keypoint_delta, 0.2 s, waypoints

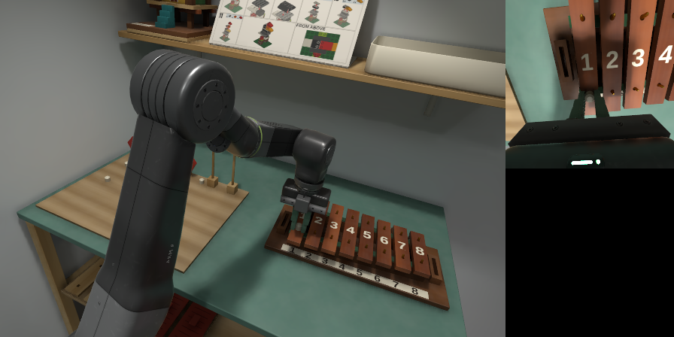R 166 523 602, 0 100 0, 93 0 -36, 16. Base. Camera 606, 5 51 86, 100 -9 0

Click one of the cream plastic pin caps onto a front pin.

R500497500514500496484500507 B500500500
